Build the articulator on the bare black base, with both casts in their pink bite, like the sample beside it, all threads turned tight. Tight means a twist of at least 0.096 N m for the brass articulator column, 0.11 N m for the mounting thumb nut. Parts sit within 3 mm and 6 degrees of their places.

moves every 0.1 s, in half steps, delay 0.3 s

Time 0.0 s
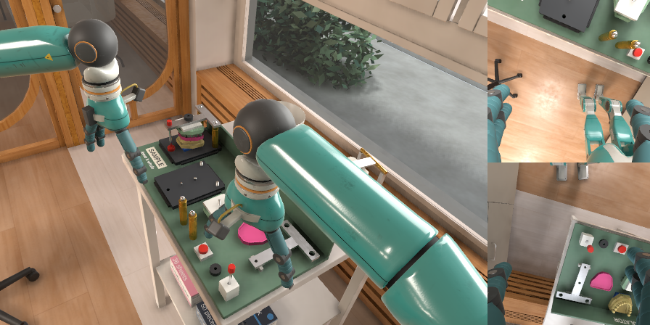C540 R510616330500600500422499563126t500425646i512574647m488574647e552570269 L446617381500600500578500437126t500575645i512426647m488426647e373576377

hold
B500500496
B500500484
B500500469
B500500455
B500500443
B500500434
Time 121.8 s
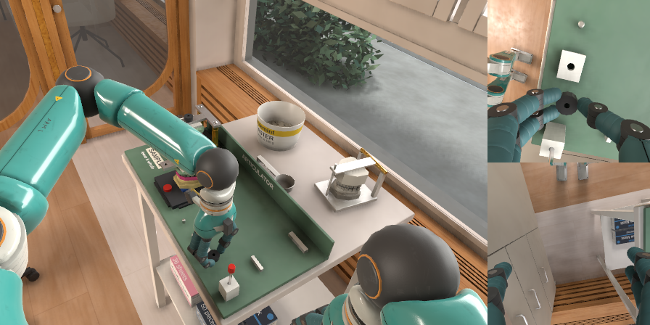C540 R537616286500600501459499591126t500425646i512574647m488574647e546570212 L495656359499600499568501573017t500518645i512484646m488482647e431587393

L464452602499398502500m500509497
L465454605499398502500
L465456605502398501500t500491497i500506498
L465458605502398501500
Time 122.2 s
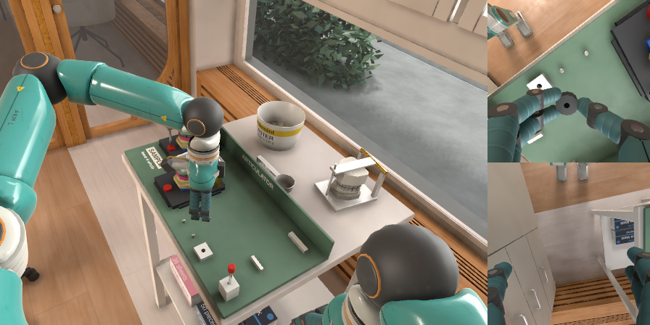C540 R537616286500600501459499591126t500425646i512574647m488574647e546570212 L488645380500600499500501600017t500518645i512484646m488483647e415581392

L464462602502402501500
L468472593502414501500t500490496
L473484575502430501500
L483502548500454500500
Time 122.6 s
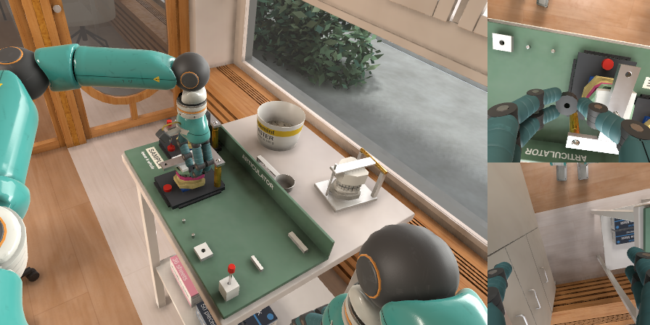C540 R537616286500600501459499591126t500425646i512574647m488574647e546570212 L480635403500600499431501572017t500518645i512484646m488483647e407579390

L493516524500474500500
L498514508
L499506502502498501500
hold
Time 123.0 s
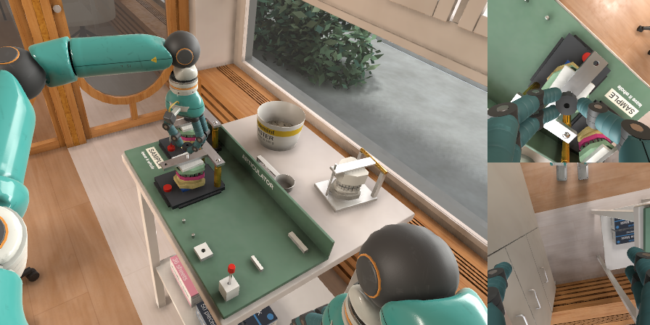C540 R537616286500600501459499591126t500425646i512574647m488574647e546570212 L475634417500600499406500534017t500517645i512484646m488483647e405579390

hold
L501506498
L502512497
L501510498
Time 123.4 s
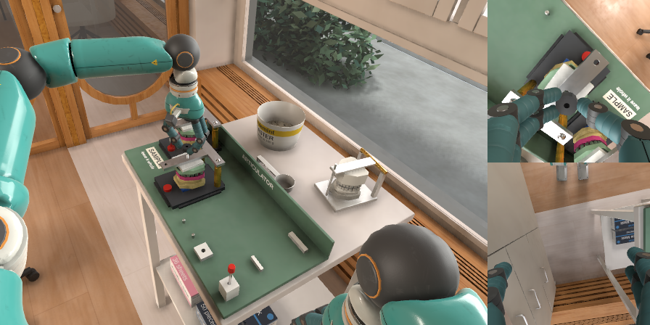C540 R537616286500600501459499591126t500425646i512574647m488574647e546570212 L474635417499600499405500531017t500517645i512484646m488483647e405579390

hold
hold
hold
L500504500
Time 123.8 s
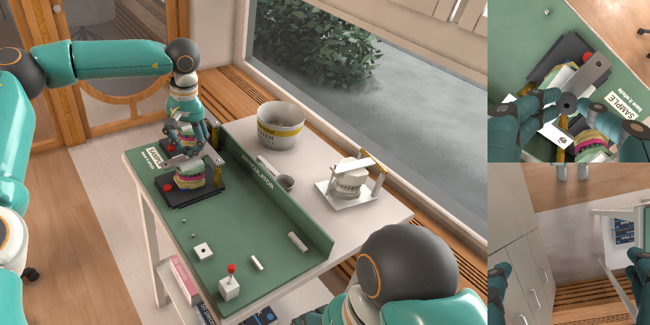C540 R537616286500600501459499591126t500425646i512574647m488574647e546570212 L475637417499600499405500531017t500517645i512484646m488483647e405579390

L500508500
L500508500
L500508500
L500510500
L500510500
L500506500
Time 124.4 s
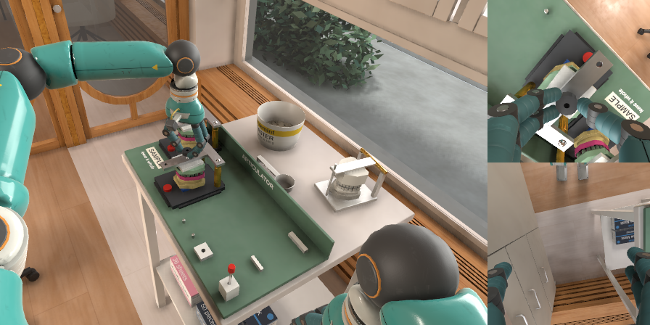C540 R537616286500600501459499591126t500425646i512574647m488574647e546570212 L475638417499600499405500531017t500517645i512484646m488483647e405579390

hold
hold
L500506500500546500500
L502506501500594500500
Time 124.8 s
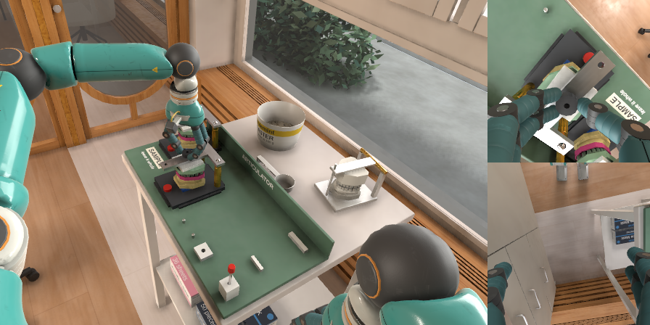C540 R537616286500600501459499591126t500425646i512574647m488574647e546570212 L475639417500600499405500531017t500517645i512484646m488483647e405579390

L502506501500612500500
L502506501500614500500
L502504501500614500500
L502506501502614501500
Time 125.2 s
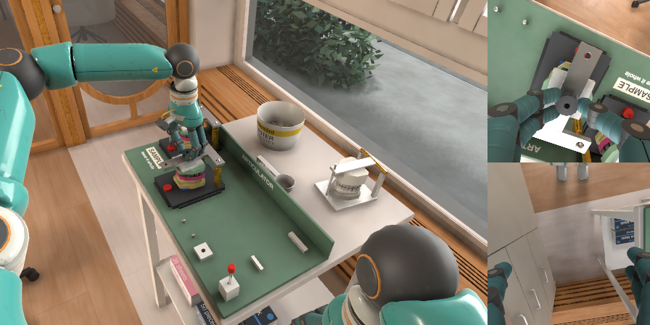C540 R537616286500600501459499591126t500425646i512574647m488574647e546570212 L475639417500600500427500569017t500518645i512484646m488483646e405579390

L502506501502614501500e504498500
L502506501499614502500
L504506500500614500500
L503506499500614500500
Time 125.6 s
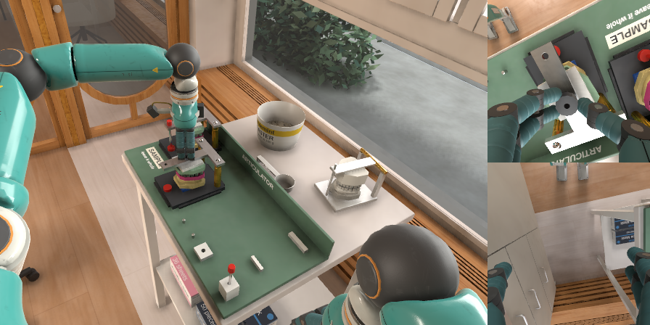C540 R537616286500600501459499591126t500425646i512574647m488574647e546570212 L475639417500600500502500600017t500517645i512484646m488483646e405580390

L503504499500614500500
L503506499500614500500
L503506499500614500500
L501506498502614501500
